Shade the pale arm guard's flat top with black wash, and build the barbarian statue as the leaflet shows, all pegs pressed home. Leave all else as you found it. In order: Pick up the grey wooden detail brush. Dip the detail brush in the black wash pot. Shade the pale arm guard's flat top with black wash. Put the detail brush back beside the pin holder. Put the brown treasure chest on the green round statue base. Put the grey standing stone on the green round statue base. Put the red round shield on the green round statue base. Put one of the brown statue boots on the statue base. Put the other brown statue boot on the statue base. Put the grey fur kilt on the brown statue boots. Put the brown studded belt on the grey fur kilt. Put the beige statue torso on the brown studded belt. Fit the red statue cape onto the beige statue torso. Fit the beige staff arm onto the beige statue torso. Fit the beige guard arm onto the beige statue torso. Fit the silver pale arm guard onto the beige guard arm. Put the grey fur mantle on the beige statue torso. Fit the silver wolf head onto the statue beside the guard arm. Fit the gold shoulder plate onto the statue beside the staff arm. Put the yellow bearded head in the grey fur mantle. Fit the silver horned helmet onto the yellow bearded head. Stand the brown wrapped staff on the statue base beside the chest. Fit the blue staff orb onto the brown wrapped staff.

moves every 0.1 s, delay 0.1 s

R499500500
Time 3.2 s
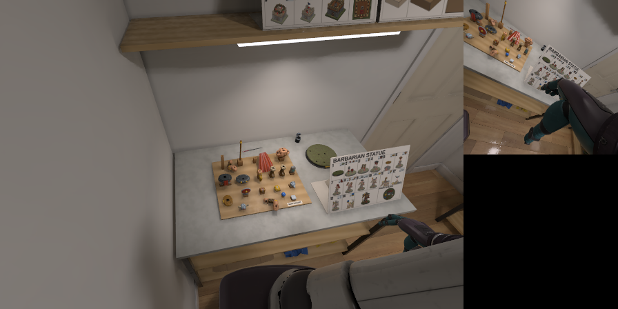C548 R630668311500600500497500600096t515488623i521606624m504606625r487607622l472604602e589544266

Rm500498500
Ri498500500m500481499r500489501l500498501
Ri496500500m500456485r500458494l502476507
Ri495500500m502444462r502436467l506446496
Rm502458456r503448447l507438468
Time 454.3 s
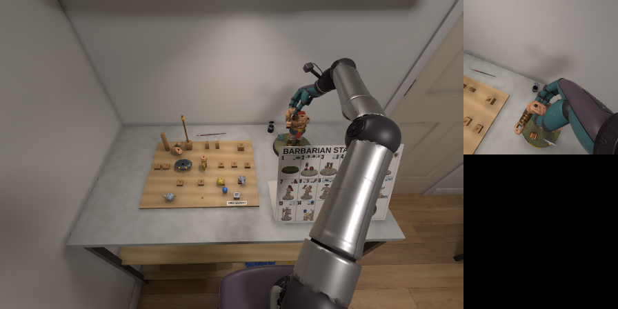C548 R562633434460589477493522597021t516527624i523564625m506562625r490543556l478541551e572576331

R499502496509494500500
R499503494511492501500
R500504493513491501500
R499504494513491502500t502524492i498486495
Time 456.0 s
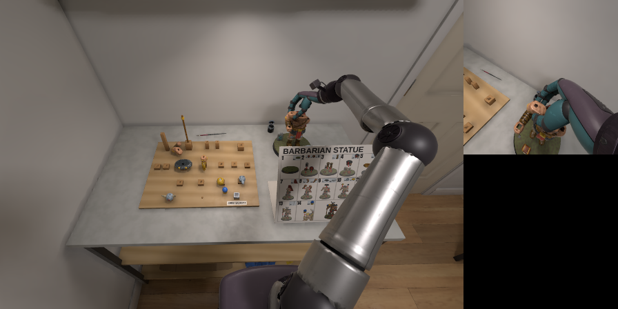C548 R561636432460591492475498597021t515527624i523564625m506562625r490543556l478541551e582574323

R499502499
hold
R500502499
R500502499
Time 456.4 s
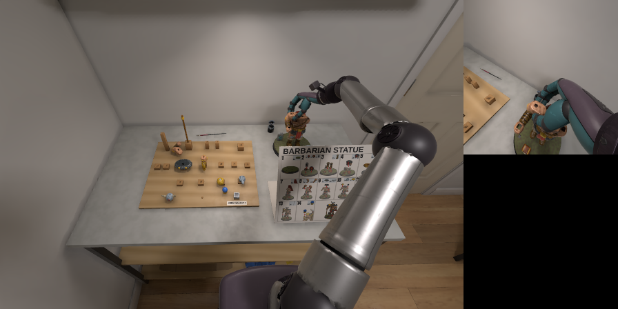C548 R561637432460591492475498597021t515527624i523564625m506562625r490543556l478541551e582575324

R500502499
hold
R499501498
R499502498
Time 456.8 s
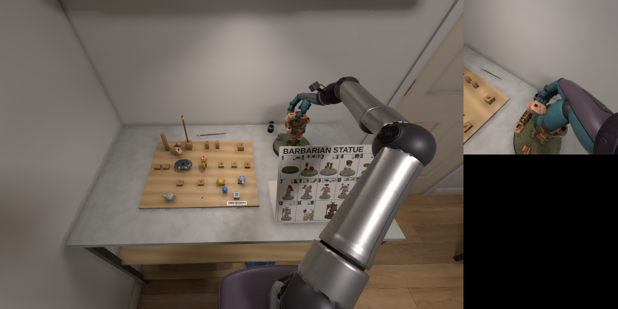C548 R561638432460591492475498597021t515527624i523564625m506562625r490543556l478541551e582575324

R499503499
R500504499
R500504499
R500504499
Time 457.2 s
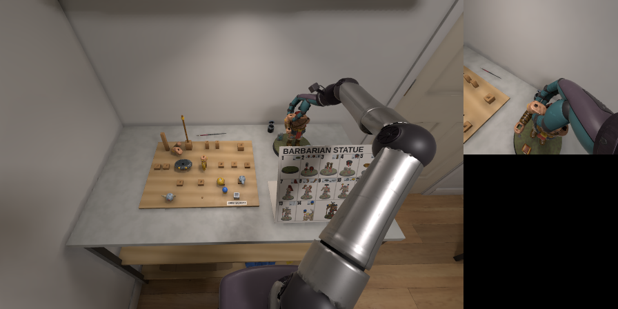C548 R561639432460591492475498597021t515527624i523564625m506562625r490543556l478541551e583576324

hold
hold
Rt501524492i499487496
hold
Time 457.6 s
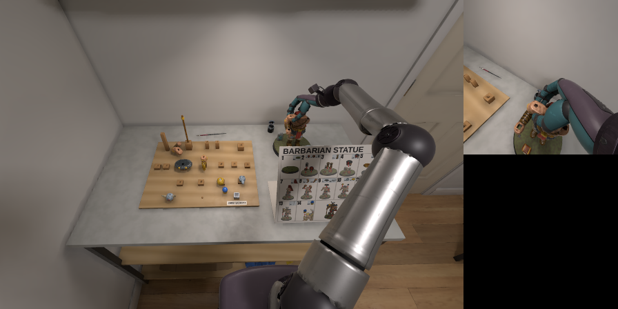C548 R561640432460591492475498597021t515527624i523564625m506562625r490543556l478541551e583576324

hold
Rt500512497i499493498m500494498
Rt501500500i499500500m500499500
Rt500498500i499502500m500502500
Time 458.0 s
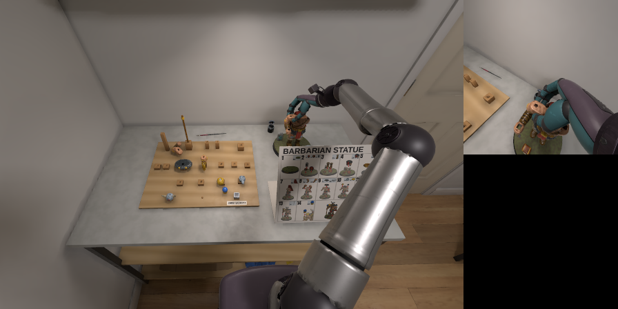C548 R561640432460591492475498597022t515526624i523565625m506562626r490543556l478541551e583576324

Rt500496500i500504500m500504500
R499501498t500494500i500508500m500511500r500499502l500499501
Rm500510500r500497503l501497503
Rt500498500i500504500m500506499r500499505l501498505
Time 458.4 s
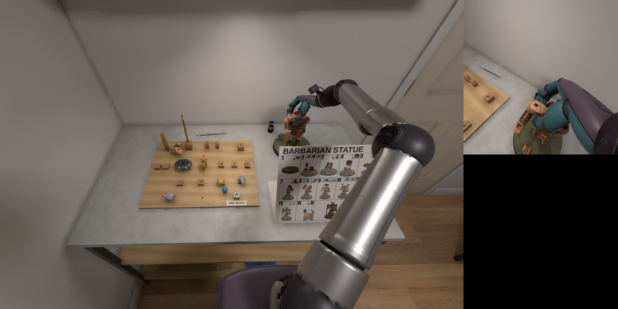C548 R561641432460591492475498597034t515521624i523571625m506569626r490542557l478541552e583576324

Rt500501500i501500500r500499503l500499503
Rr500501505l500500502
Rr500499505l500500502
R500495499r500499505
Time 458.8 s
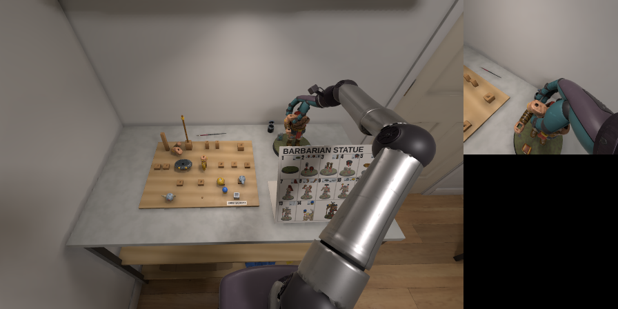C548 R561641432460591492475498597037t515521624i524572625m506573625r490541562l478539556e583576324

R500490499
R499481499501498499500l501500502
R499472499501496498500
R493470499500492497500
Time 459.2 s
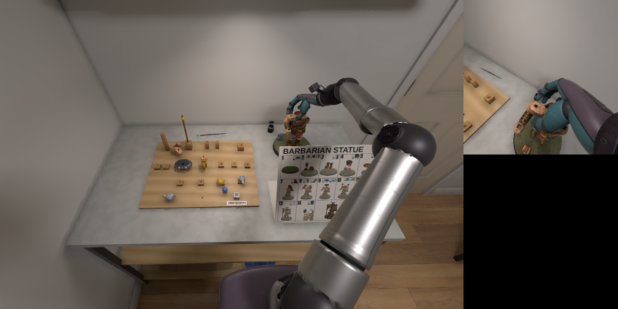C548 R561636432461592492473497596036t515521624i524572625m506573625r490540566l479539558e582574324

R484476498500489495500l500500501
R471488496500485494500
R460497494501482492500
R452502493501479492500
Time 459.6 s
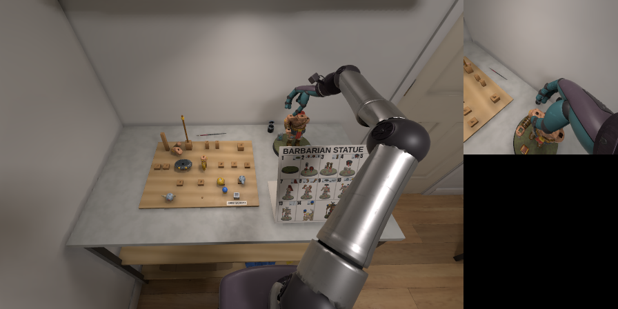C548 R554630431468594486459499591036t515521624i524572625m506573625r490540566l479539559e577573326

R448505492502478491500
R446506492503477491500
R445506491504477491500
R445505491504477491500
